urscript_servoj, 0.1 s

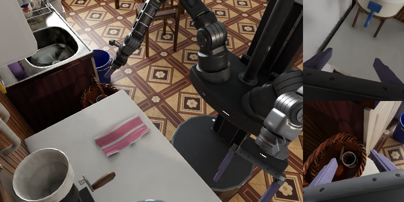R joints 97 37 56 121 50 -34 97, 417 -582 789, 42 -41 -81, -70 -72 1, 89. L joints -26 -18 -25 135 115 -35 53, 479 310 1040, 61 15 -78, 24 -97 0, 110. Torso joints 538. Camera 785 322 1659, -38 -51 -77, -80 60 0
servoj([1.6956, 0.6495, 0.9694, 2.1138, 0.8776, -0.5906, 1.6933]) # right
rq_move(49) # right
servoj([-0.4593, -0.3140, -0.4414, 2.3632, 2.0130, -0.6108, 0.9324]) # left
rq_move(0) # left
set_torso([0.538])

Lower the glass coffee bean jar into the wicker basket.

servoj([1.7330, 0.5670, 0.9968, 2.1508, 0.9292, -0.5438, 1.6896]) # right
servoj([-0.4597, -0.3150, -0.4414, 2.3632, 2.0139, -0.6108, 0.9312]) # left
